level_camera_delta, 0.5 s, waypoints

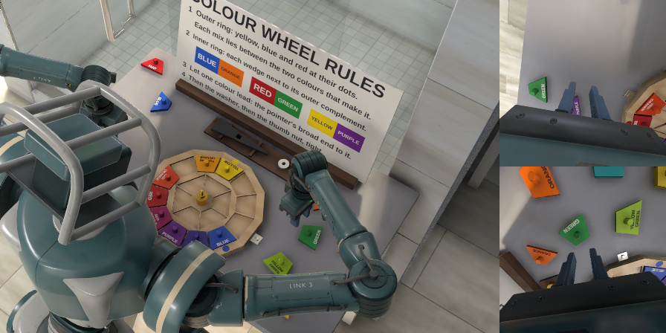R 168 1338 750, 1 100 -1, -69 0 -72, 27. L -304 1341 968, 0 100 0, 91 0 -42, 27. Base. Camera 1401, 3 83 55, 100 -4 0

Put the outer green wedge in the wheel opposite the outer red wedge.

R524514483500500500500 L500500500 B500500500
